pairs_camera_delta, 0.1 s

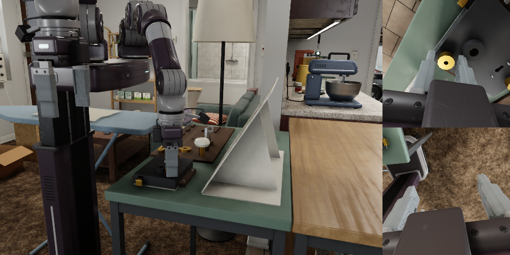R -234 -42 572, 0 97 26, -20 25 -95, 94. L -52 108 789, -1 97 24, -14 -24 96, 33. Base. Camera 352, 1 -97 -25

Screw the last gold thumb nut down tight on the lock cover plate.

R: position x=+0 y=+0 z=+0 | L: position x=-2 y=+0 z=+0 rotation rx=+0.3 ry=-26.3 rz=-6.2 grip=+1 | base forward=+0 left=+0 turn_left=+0.0
